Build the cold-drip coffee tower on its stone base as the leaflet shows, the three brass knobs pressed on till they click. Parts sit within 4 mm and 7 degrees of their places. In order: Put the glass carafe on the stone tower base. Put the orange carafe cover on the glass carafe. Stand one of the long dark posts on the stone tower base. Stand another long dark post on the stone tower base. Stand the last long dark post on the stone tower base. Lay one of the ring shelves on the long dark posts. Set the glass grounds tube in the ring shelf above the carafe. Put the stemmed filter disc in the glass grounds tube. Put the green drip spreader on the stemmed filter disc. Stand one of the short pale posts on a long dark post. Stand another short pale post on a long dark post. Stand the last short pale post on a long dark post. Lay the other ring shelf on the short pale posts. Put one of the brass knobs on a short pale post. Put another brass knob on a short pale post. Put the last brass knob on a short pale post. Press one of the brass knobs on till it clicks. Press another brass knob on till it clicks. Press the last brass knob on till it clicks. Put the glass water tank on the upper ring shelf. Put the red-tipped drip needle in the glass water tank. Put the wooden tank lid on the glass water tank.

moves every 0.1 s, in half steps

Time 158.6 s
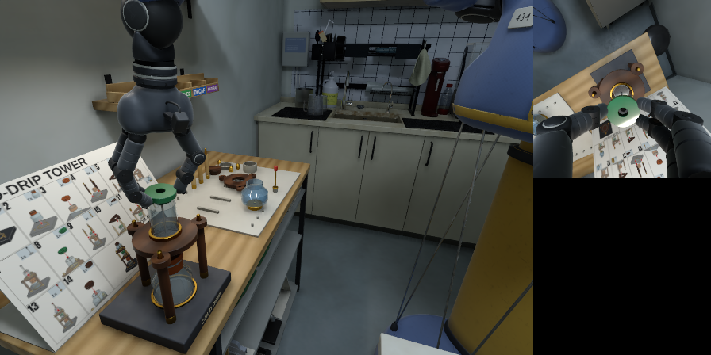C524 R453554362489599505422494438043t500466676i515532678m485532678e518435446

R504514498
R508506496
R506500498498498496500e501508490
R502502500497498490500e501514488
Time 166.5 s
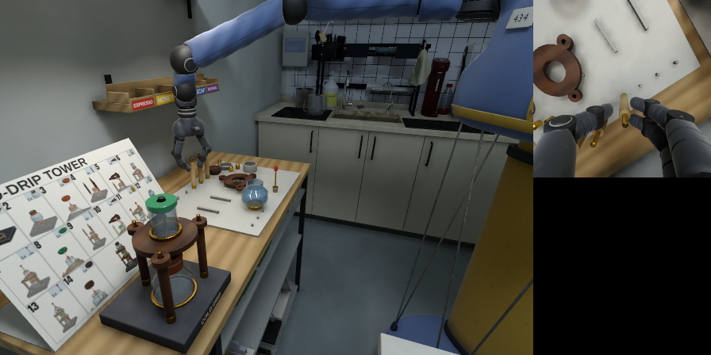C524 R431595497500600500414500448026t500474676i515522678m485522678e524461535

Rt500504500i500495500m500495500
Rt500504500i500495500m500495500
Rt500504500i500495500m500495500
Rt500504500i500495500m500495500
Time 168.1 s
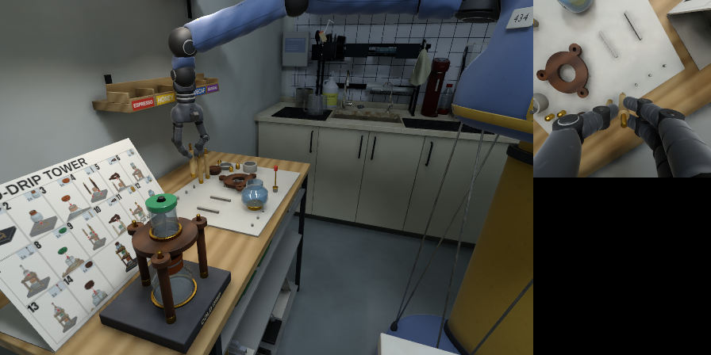C524 R432581496500600500414500448005t500483676i515511678m485511678e525454537

hold
hold
hold
R504492494
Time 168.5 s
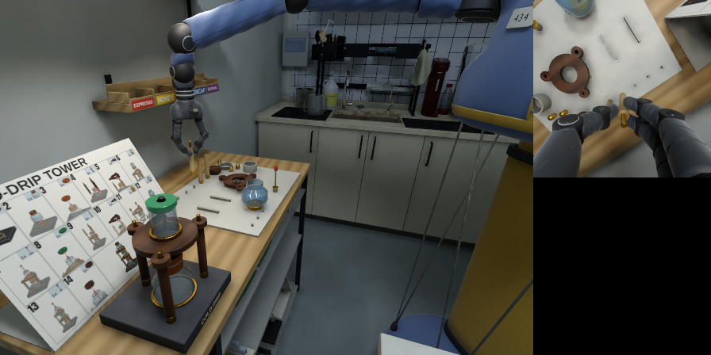C524 R432580495500600500414500448005t500483676i515511678m485511678e525452537

R508480466
R514466435
R519456409
R520454399e483486455
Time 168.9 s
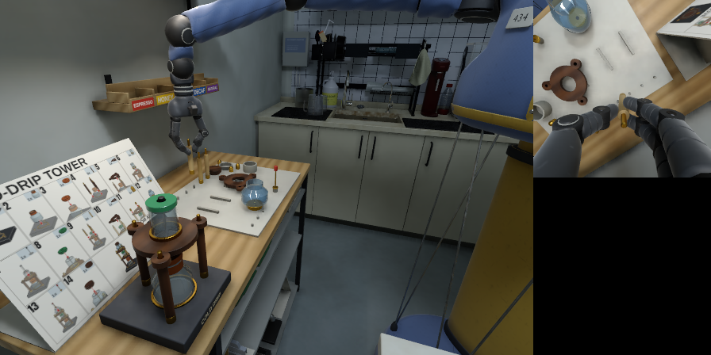C524 R434574484500600500414500448005t500483676i515511678m485511678e524450533

R520452395e481478447
R520452397
R520452397
R520454395
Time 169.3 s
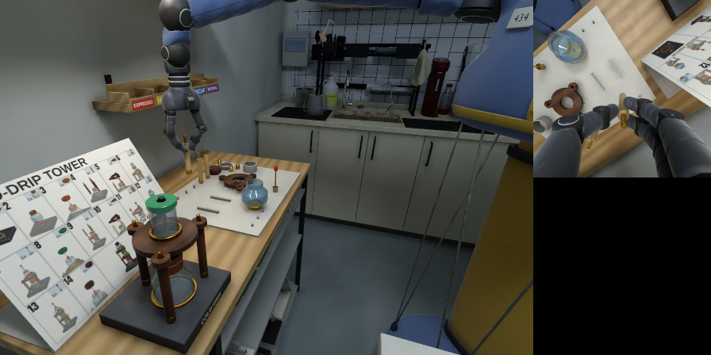C524 R437565462500600500414500448005t500483676i515511678m485511678e521445524

R520454395e484484439
R520454395e484482435
R520454393e486478431
R522456393e487466419
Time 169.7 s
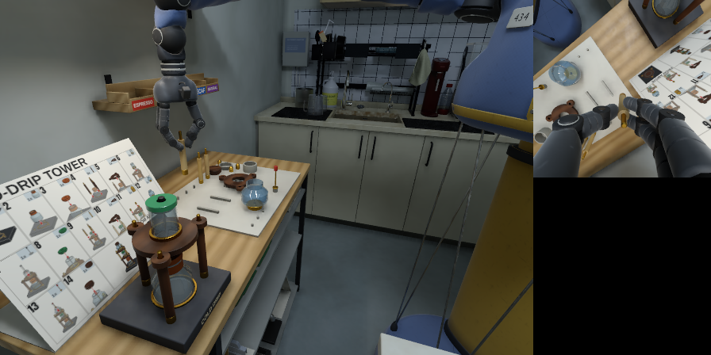C524 R441556440500600500414500448005t500483676i515511678m485511678e518440511

R520458395e491464419
R520454393e492474423
R520458395e492488423
R520458395e497474416
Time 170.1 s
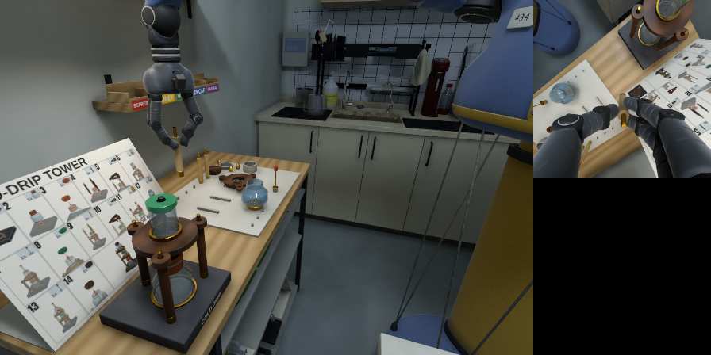C524 R444548418500600500414500448005t500483676i515511678m485511678e516433495

R520460393e501464406
R520458391500498502500e501474408
R520458391e501490412
R522462395e503494410
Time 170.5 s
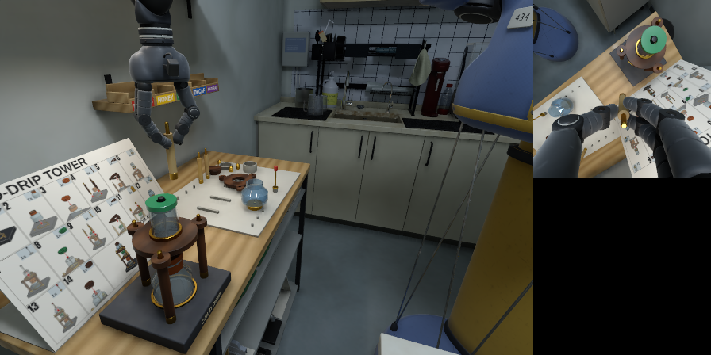C524 R447541398500600500415499448005t500483676i515511678m485511678e516426477

R522462395e508490404
R520462393e516476395
R520462391e520478391
R522462391e522490393
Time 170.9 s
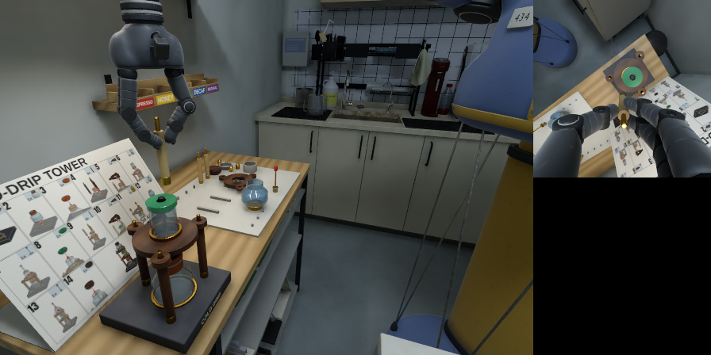C524 R451532373500600500415500448005t500483676i515511678m485511678e519421457

R522470391e522506397
R520480393498500502500e520516393
R518516405e516538401
R517552423e511554414
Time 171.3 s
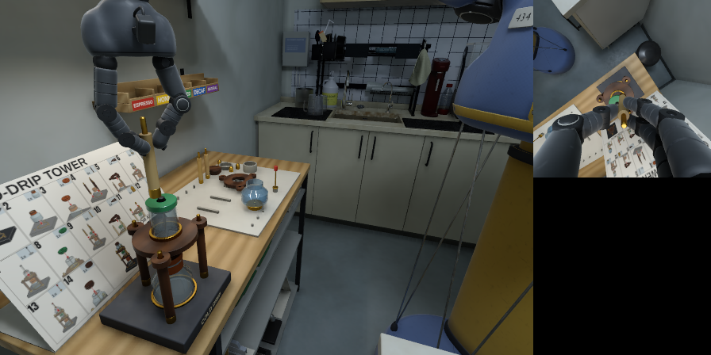C524 R455530351499600499415499448005t500483676i515511678m485511678e523423437

R513568453
R507562480
R504550498
R504534502
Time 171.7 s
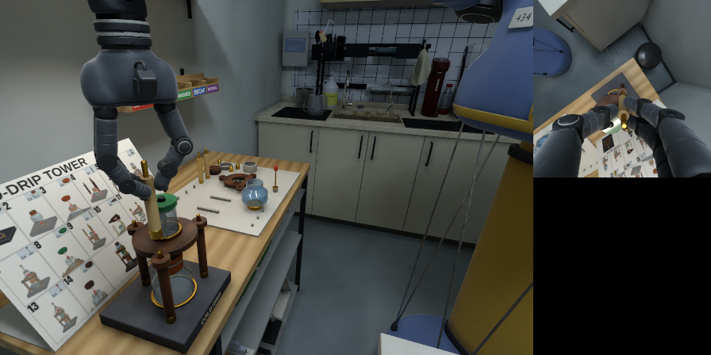C524 R456542345499600499415499448005t500483676i515511678m485511678e523432431

R504516500
hold
hold
hold
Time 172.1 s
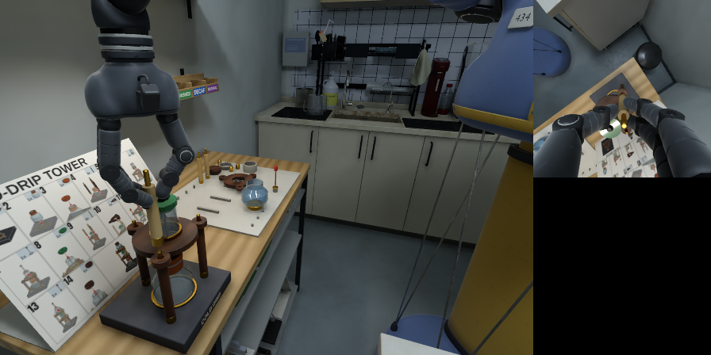C524 R456546345499600499415499448005t500483676i515511678m485511678e522433431

hold
hold
hold
R504498500
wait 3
R504504500
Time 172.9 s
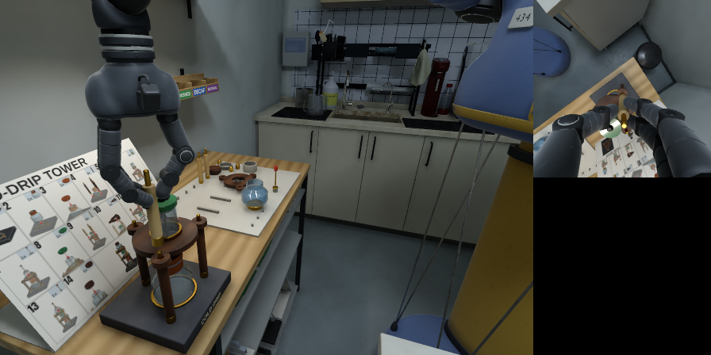C524 R456546345499600499415498448005t500483676i515511678m485511678e522433431

R504510500
R504516498
R504518498
R504522498
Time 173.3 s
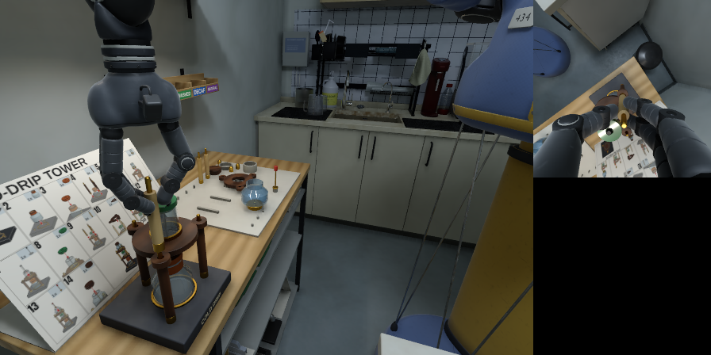C524 R456549345499600499415499448005t500483676i515511678m485511678e522436431

R504522500
R504514500
hold
hold
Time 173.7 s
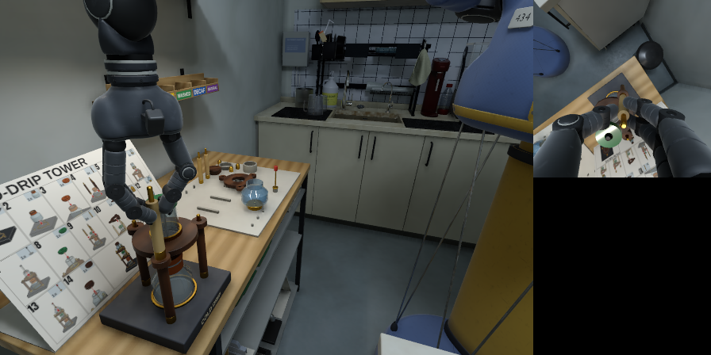C524 R456553345499600499415498448005t500483676i515511678m485511678e521438431

Rt500506498
Rt500501499i500501499m500500499
Rt500493500i500510500m500510500
Rt500487500i500517500m500516500
R504496498t500487500i500517500m500517500
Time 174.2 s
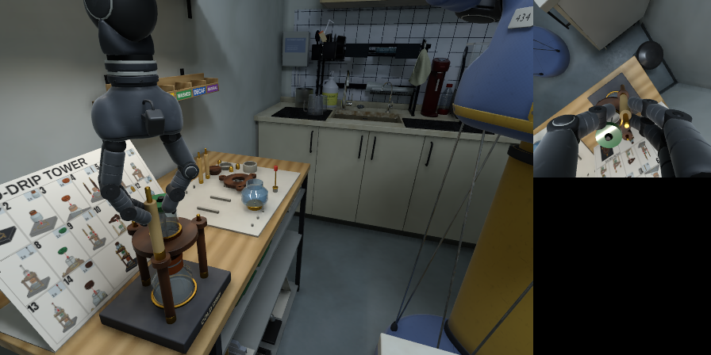C524 R456553345499600499415499448024t500475676i515522678m485522678e521438431

Rt500492500i500511500m500510500
Ri500504500
hold
hold
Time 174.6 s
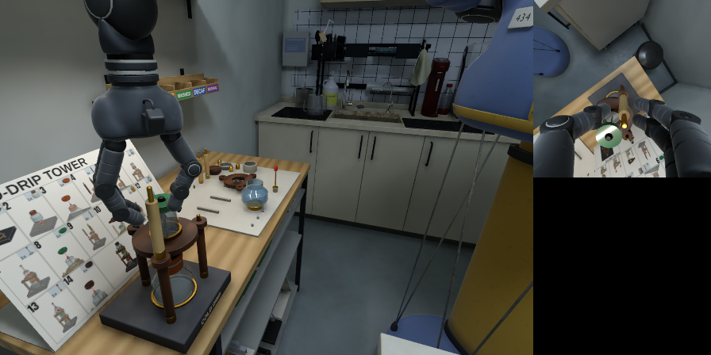C524 R456552345499600499415499448036t500470676i515528678m485528678e522438431

R502490498
R502478498
R504448500e509474484
R504420504e510458493
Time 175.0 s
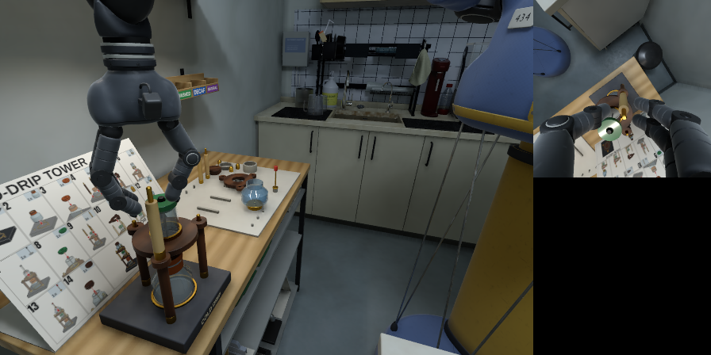C524 R456548345499600499415499448036t500470676i515528678m485528678e522434432

R505404522e507444514
R507414549
R507448579502502498500
R506486601
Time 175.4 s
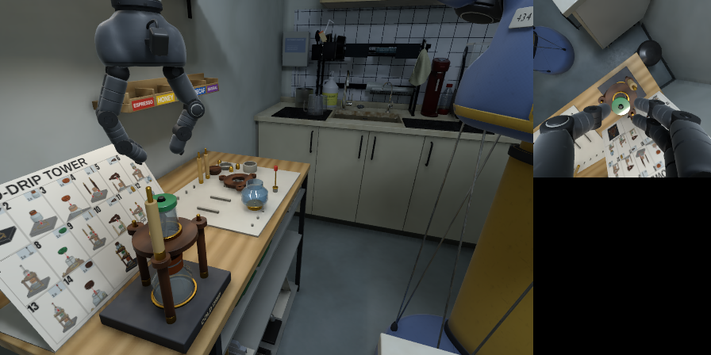C524 R457531354498600499415498448036t500470676i515528678m485528678e522422443

R506514609
R506524607e482502601
R506528605e487504593
R504526604500502498500e489508591
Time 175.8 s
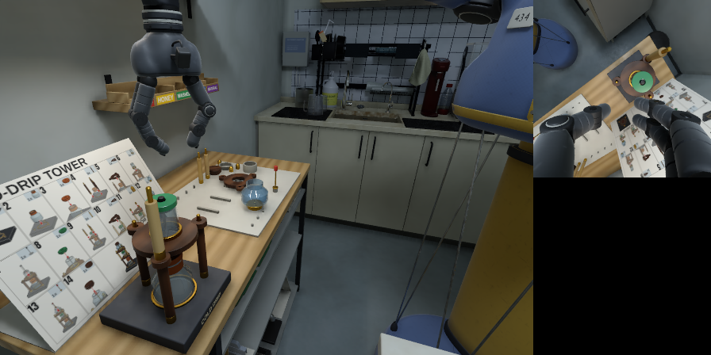C524 R457537380499600499414499448036t500470676i515528678m485528678e518421465

R502526604
R500526604
R498528606e497518584
R496528606502502500500e501514580
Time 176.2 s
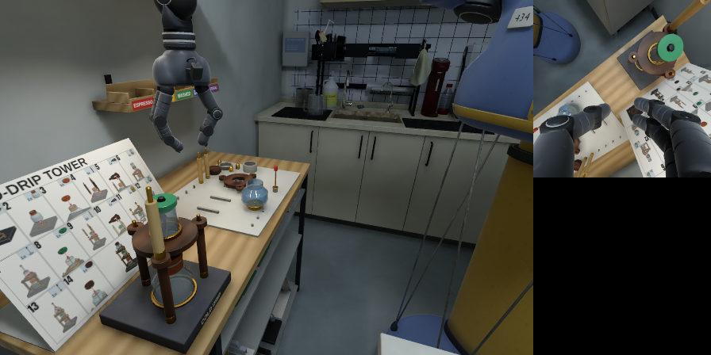C524 R457543403500600499414499449036t500470676i515528678m485528678e517423486

R494526604e504514576
R494526604e506516576
R494526604e508518577
R490526604e508520571
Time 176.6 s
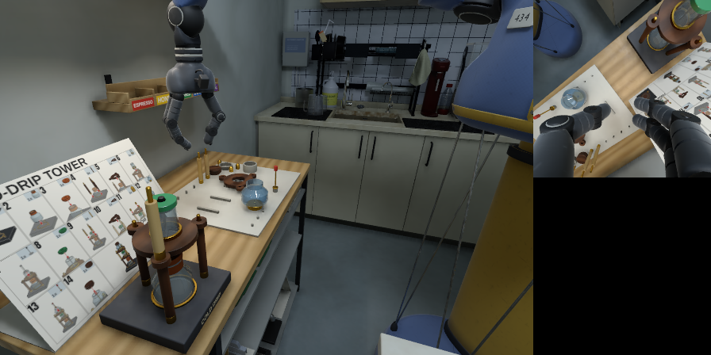C524 R455549425499600499413499450036t500470676i515528678m485528678e519425504

R488526603500502498500e510518567
R488528603e512520567
R486526603e512520563
R486526603e513522559
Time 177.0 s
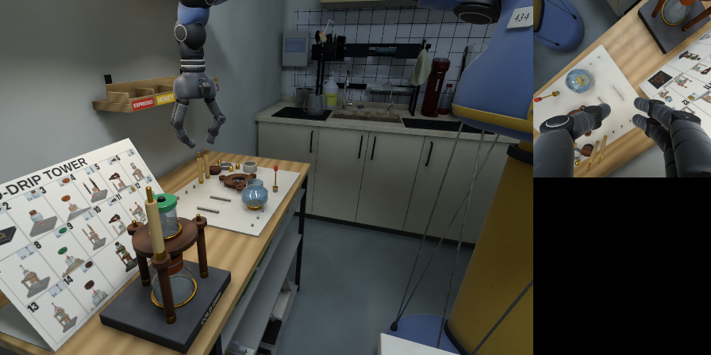C524 R452555444500600499413500451036t500470676i515528678m485528678e522428519

R482526603e511538559
R482526603502502500500e512550563
R480528603e513542555
R478526601e513528545
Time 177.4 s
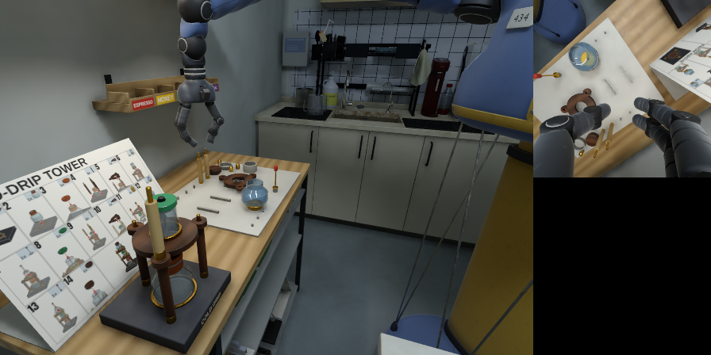C524 R447562469501600499413500451036t500470676i515528678m485528678e526435532

R476526601e512522537
R474524599e512530537
R474524601500502502500e510548539
R474528601e510552537
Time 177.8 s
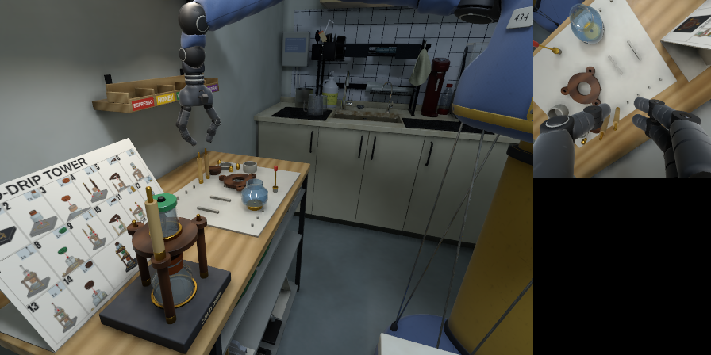C524 R442568491501600499412500452036t500470676i515528678m485528678e529440542

R472530601502502500500e505540520
R473532593e498532504
R480542565e496534500
R490550535e494546498
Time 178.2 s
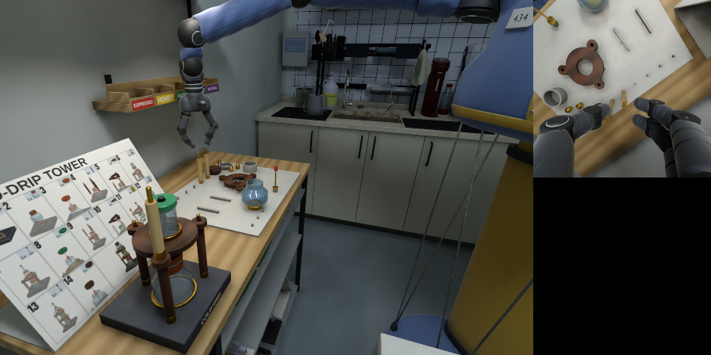C524 R437576507501600499412501452036t500470676i515528678m485528678e530447546

R497544512e494556500
R500532502e494546498
R502514500e494524494
Re494512492
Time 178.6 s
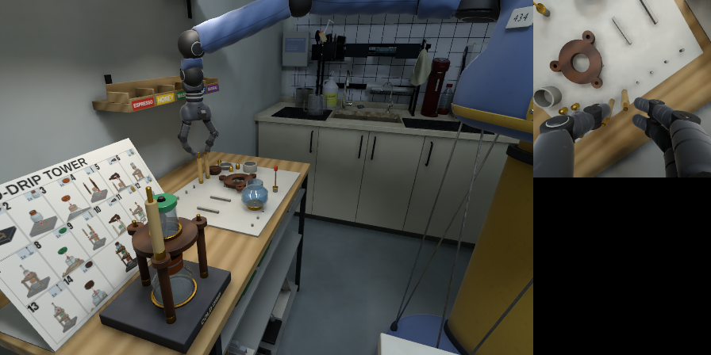C524 R436584509501600500412501452036t500470676i515528678m485528678e530454546

R502494496
hold
hold
hold
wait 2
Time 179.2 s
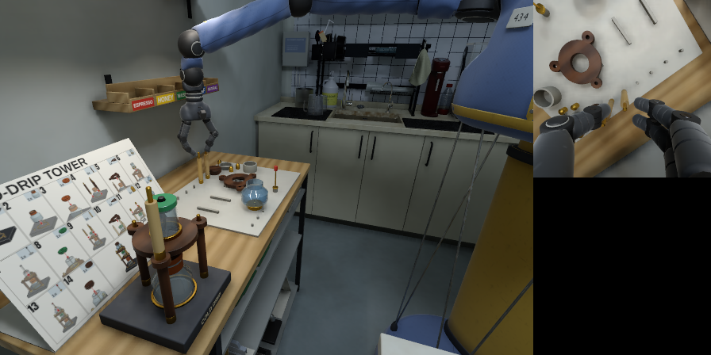C524 R436584509501600500412501452036t500470676i515528678m485528678e530454546

R504494496
hold
hold
hold
R502508498t500504500i500496500m500495500
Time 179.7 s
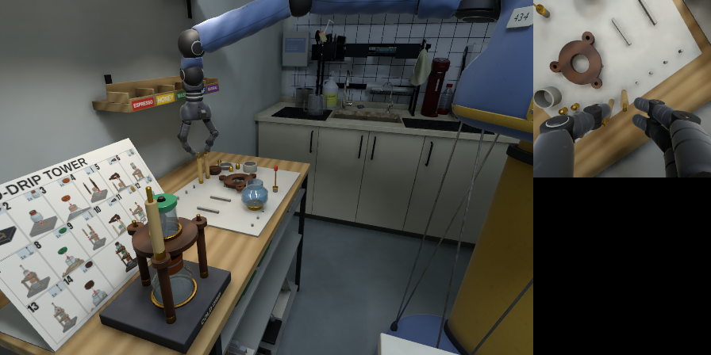C524 R436583509501600500412500452036t500470676i515528678m485528678e530454546

R502520498
R502532498t500504500i500496500m500495500
R502536498t500504500i500496500m500495500
R504538498t500504500i500496500m500495500
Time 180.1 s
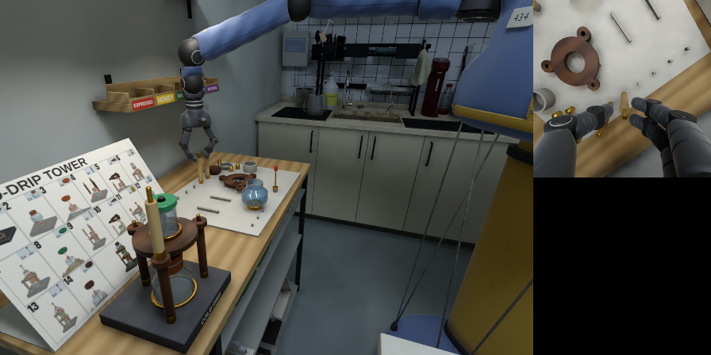C524 R436591509501600500412501452025t500475676i515523678m485522678e529458545

R502532498498500502500t500504500i500496500m500495500
R504518498t500504500i500496500m500495500
Rt500504500i500496500m500495500
Rt500504500i500496500m500495500
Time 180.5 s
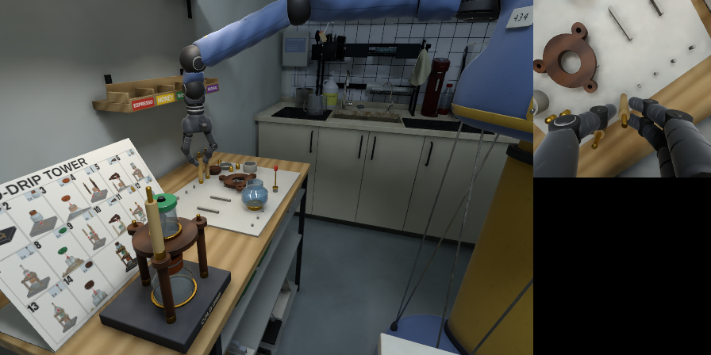C524 R436595509500600499412500452015t500480676i515519678m485516678e529461545

Rt500504500i500496500m500495500
Rt500504500i500496500m500495500
Rt500504500i500496500m500495500
R502498500t500499500i500496500m500500499
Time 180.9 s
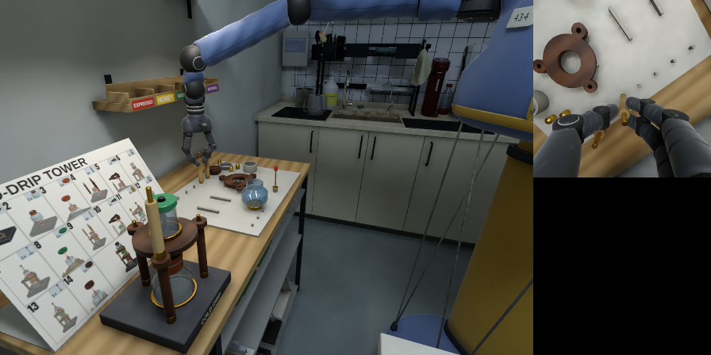C524 R436595509500600499412500452008t500483676i515515678m485513679e529461545

Ri500499500
Rt500503499i500499499m500497499
Rt500507498i500498499m500495499
Rt500505499
